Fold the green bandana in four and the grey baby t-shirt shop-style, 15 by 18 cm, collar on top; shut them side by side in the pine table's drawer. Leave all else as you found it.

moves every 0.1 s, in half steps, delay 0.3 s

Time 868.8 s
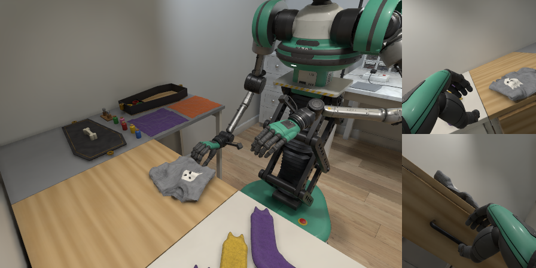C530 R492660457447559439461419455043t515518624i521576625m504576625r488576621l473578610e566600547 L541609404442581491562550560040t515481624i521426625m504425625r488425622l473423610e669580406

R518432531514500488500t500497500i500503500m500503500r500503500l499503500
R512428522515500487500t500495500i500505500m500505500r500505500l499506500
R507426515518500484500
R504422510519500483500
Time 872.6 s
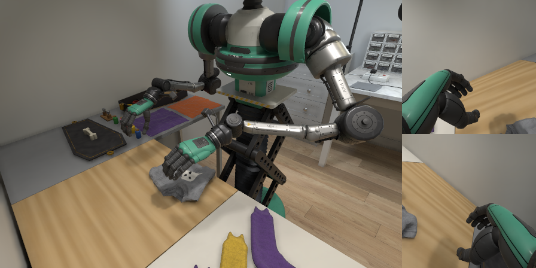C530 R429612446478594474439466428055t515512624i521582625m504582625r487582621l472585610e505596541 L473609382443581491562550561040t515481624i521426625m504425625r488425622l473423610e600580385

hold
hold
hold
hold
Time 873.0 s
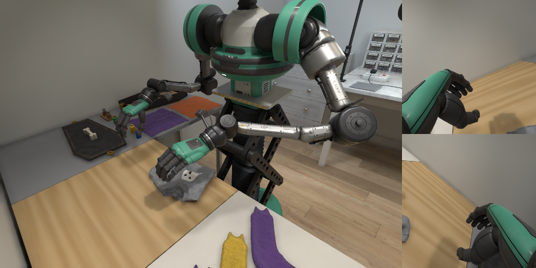C530 R426612445478594474439466428055t515512624i521582625m504582625r487582621l472585610e501596540 L469609381443581491562550561040t515481624i521426625m504425625r488425622l473423610e597580384

E500506
E500521
E500536
E500537
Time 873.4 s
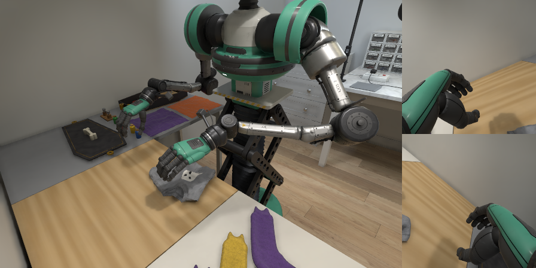C530 R426612446478594474439466428055t515512624i521582625m504582625r487582621l472585610e502596540 L470609381442581491562550561040t515481624i521426625m504425625r488425622l473423610e597580384

hold
hold
hold
hold
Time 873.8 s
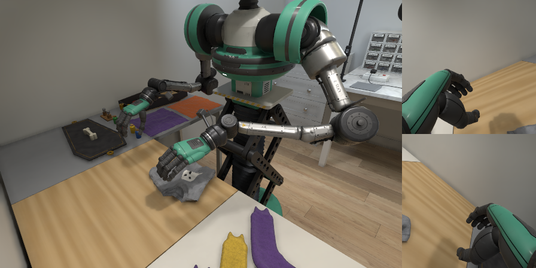C530 R426612446478594474439465429055t515512624i521582625m504582625r487582621l472585610e501596540 L470609381442581491562550561040t515481624i521426625m504425625r488425622l473423610e597580384

hold
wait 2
R511500494501500499500t500495500i500505500m500505500r500505500l501504499 L506498494500504497500t500498500r500502500l500502500
R522502486503502497500t500494500m500506500l501502500 L510496487500508494500t500492499i500503500m500502500
R538502475504504496500i500504500r500504500e517508480 L517494477498512490500t500498500i500501500m500501500
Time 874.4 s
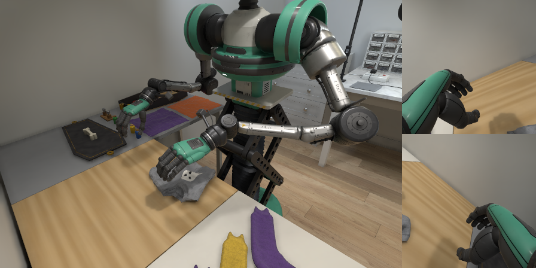C530 R426612446478594474439465429055t515512624i521582625m504582625r487582621l472585610e501596540 L470609381442581491562550561040t515481624i521426625m504425625r488425622l473423610e597580384

R549504467506504494500t500498500r500502500l500501500e507506484 L521496473498516487500t501492499i500504500m500503500
R560506461508504494500l500502500e504506484 L525494466497520483500t500503500i500501500m500501500
R566508458510506493500e494506483 L528494463497524480500
R566510458508508491500l500501500e486506483 L529494459497524480500i500499500
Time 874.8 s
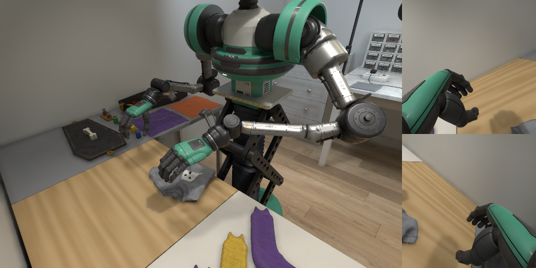C530 R431612442479595476437468429065t515506624i521587625m504587625r487587621l473587610e504596538 L472609378446584494567548556034t515476624i521427625m504427625r488427621l473425610e599576381

R565512460508506491500e486508478 L529496459497524480500t500502501
R563514461508506491500e484510473 L528496460497524480500
R560514461508506491500t500498500i500502500m500502500r500502500l500502499e490510468 L528496463497526480500
R559516462507508493500e485508469 L528498463497526483500
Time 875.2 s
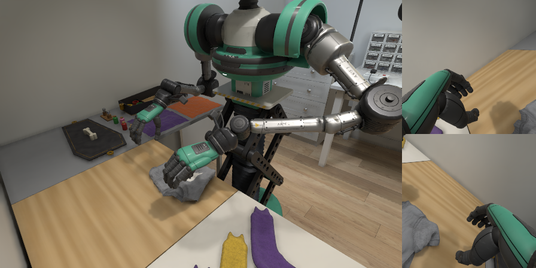C530 R445614434483597483433476430066t515506624i521587625m504587625r487588622l473590609e503598535 L478608371457590499581539544036t515478624i521428625m504428625r488427621l473425610e602563373

R559518462507510493500i500502500e480506469 L528500463494528486500
R562522462506512494500e471506469 L528504463494528489500
R560522461504512493500e471506464 L528504463494530489500
R560526464504512493500e473506462 L528508463494530489500
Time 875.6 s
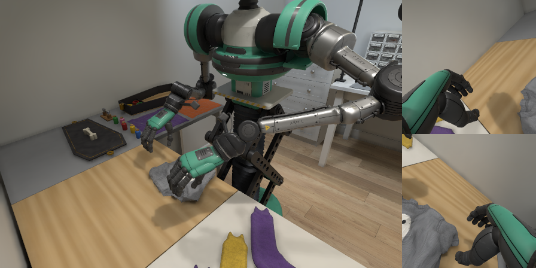C530 R457617427488599489428483433069t515505624i521588625m504589625r487589622l473589609e500599529 L484608364469595503592530527036t515479625i521428625m504428625r488427621l473425610e604551368

R556526465504512493500e473504459 L525508466491530489500
R549528470503512494500e478502459 L522510469491530489500
R539528474503512494500e484502462 L521508470493530487500
R529528481504512493500e484500468 L518508473494530489500
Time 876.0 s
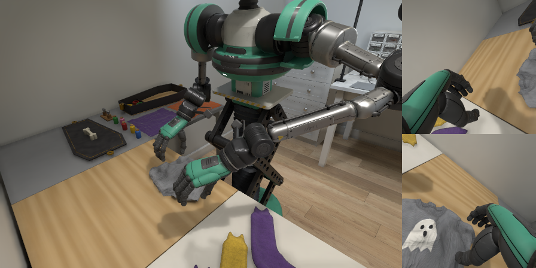C530 R469622420491599493422489439070t515504624i521589625m504589625r487590622l473588609e495601522 L490609356477597504597523507036t515479625i521428625m504428625r488427621l473425610e604544366

R520528488506510494500e480498475 L517506477496530490500
R513526493e480498486 L514506480496528493500
R507528496e482498496 L512506481496524493500
R504526499e490500502 L511508483497522494500
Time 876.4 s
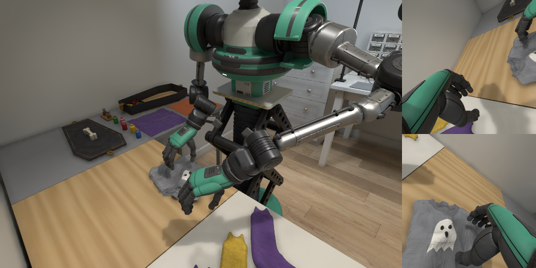C530 R477628415495600496416494446070t515504624i521589625m504589625r487590622l473588609e491601514 L494611350485599503598515486036t515479625i521428625m504428625r488427621l473425610e602544365

R503526500e497500503 L511506483497522494500
R503524500 L507508487498522493500
R501522499 L506504489499518496500
R500518500500500497500 L503502491499514496500
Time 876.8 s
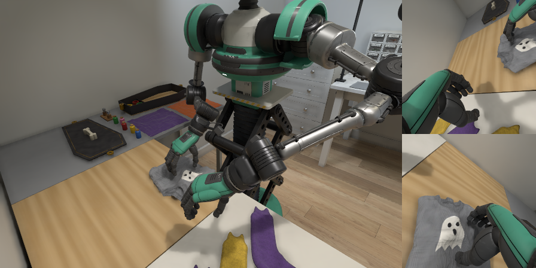C530 R479634414496600498416495447070t515504624i521589625m504589625r487590622l473588609e488601512 L497613346490599503594511469036t515479625i521428625m504428625r488427621l473425610e599545364

R500512500 L503502494500508497500
hold
L500500500500502500500
L501500501
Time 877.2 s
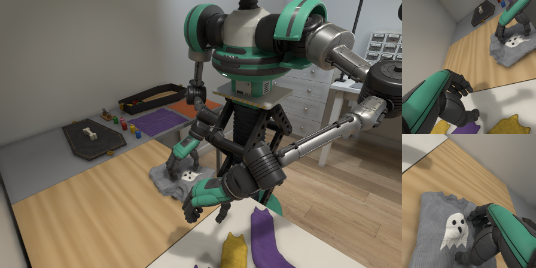C530 R479638414497600498416496446070t515504624i521589625m504589625r487590622l473588609e488601513 L498614344493600503590507458036t515479625i521428625m504428625r488427621l473425610e595547363

hold
hold
hold
hold
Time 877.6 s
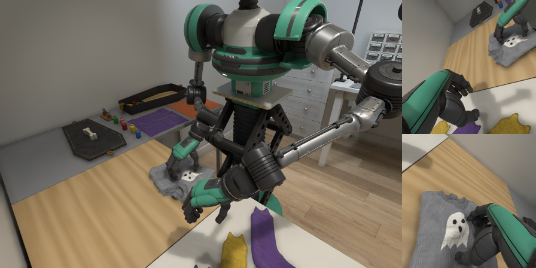C530 R479638414497600498416496446070t515504624i521589625m504589625r487590622l473588609e488601513 L498614344493600503590507456036t515479625i521428625m504428625r488427621l473425610e594547363

hold
hold
hold
R501504501
R501506501
R501508501
R500508500
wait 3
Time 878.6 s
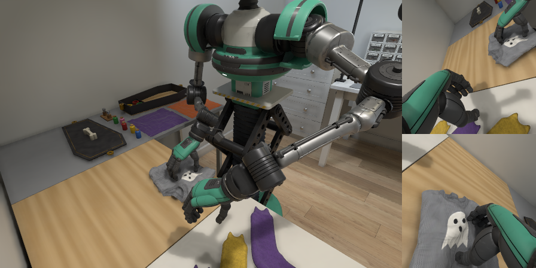C530 R479639414497600498416496446070t515504624i521589625m504589625r487590622l473588609e488601513 L498614344493600503590507456036t515479625i521428625m504428625r488427621l473425610e595547363

hold
R497504497500498503500
R494504492500496503500
R490504485500492500500
R486504480500488500500t502502501
R483502478499486501500t502504501
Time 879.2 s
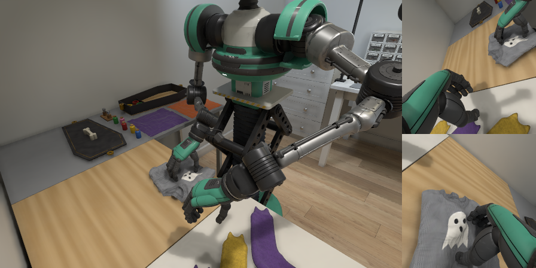C530 R479639414497600498416496446071t514504624i521589625m504589625r487590622l473588609e488601513 L498614344493600503590507456036t515479625i521428625m504428625r488427621l473425610e595547363

R483502478499484501500
R486502478499482501500t502506501
R486502480499482501500t501505500i500497500m500499500r500496500l499499500
R487504482499482501500t500508501i500495501m500498500r500494500l499497500
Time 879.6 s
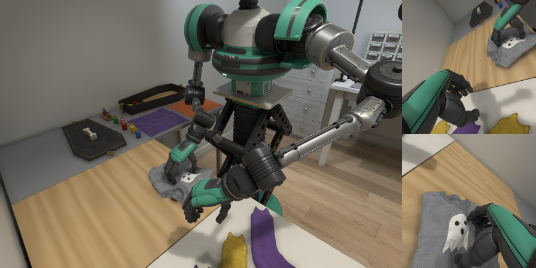C530 R477640410497600498420496440074t514501624i521589625m504589625r487590622l473588609e486600511 L498614344493600503590507456036t515479625i521428625m504428625r488427621l473425610e595547363

R488504483499482501500t500510500i500494500m500497500r500494500l499498499
R490504485499480501500t500508500r500496500l499500499
R490504485499480501500t500505500i500499500r500497500l499500498
R490504485500482500500t500504500i500499500m500497500r500496500l500497499
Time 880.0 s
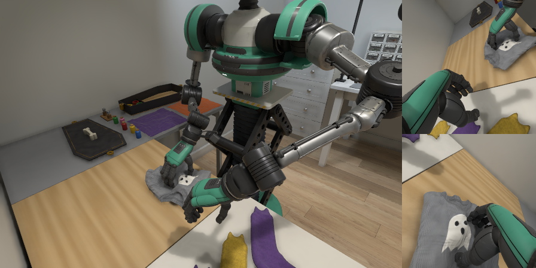C530 R475639406497600497428496431069t515503624i521586625m504588625r487586622l473584611e482600510 L498614344493600503590507456036t515479625i521428625m504428625r488427621l473425610e595547363

R493504485500482500500t500503500r500496500
R493504485499482501500t500502500
R493504487499480501500i500499500m500499500r500498500l500498500
R496504490499480501500m500499500
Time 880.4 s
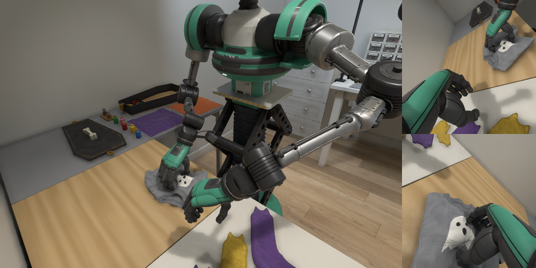C530 R473639403498600497438496422062t515507625i521583625m504586625r487581622l473583609e478598509 L498614344493600503590507456036t515479625i521428625m504428625r488427621l473425610e595547363

R497504492499482501500e475490500
R498504493499484501500e477490500
R497504494500484500500
R500504497500488500500r500499500
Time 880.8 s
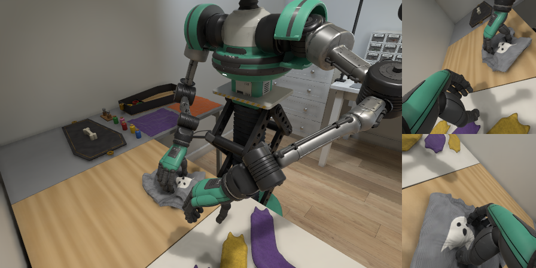C530 R472639400498600497449496414061t515507624i521582625m504584625r487578622l473580609e474597508 L498614344493600503590507456036t515479625i521428625m504428625r488427621l473425610e595547363

R500504497499492501500
hold
hold
R499504501
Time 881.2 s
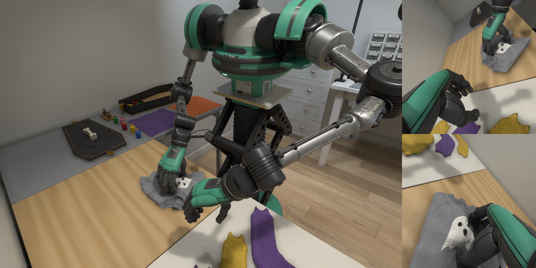C530 R473639399499600497458496409061t515506624i521581625m504583625r487578622l473579609e471595508 L498614344493600503590507456036t515479625i521428625m504428625r488427621l473425610e595547363

hold
hold
hold
hold
hold
hold
hold
hold
hold
hold
Rt500502500
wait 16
R497504500500496500500
R497504497500494500500
R496504496500492500500
R496502496499488501500
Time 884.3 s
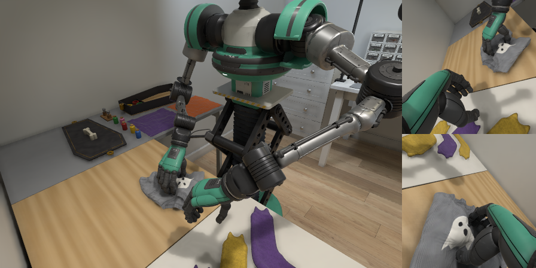C530 R473639399498600496459496409061t515507624i521581625m504583625r488577622l473579609e470595508 L498614344493600503590507456036t515479625i521428625m504428625r488427621l473425610e595547363

R496502493499486501500
R496502493499484501500
R496502493500482500500
R496502493499482499500
